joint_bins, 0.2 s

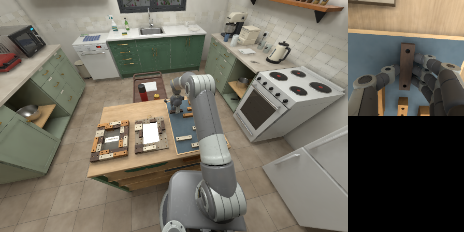R joints -12 55 4 73 -21 60 -14, 713 170 34, 1 0 -100, 97 26 1, 24, tips 0 -25 176, 30 24 178, 0 23 178, -30 22 178. Torso joints 831. Base. Camera 16 160 815, 63 3 -78, 4 -100 0

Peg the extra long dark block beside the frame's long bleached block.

128 123 128 130 127 132 127 16 128 128 128 128 127 128 128 128 128 128 128 128 128 128 128 128
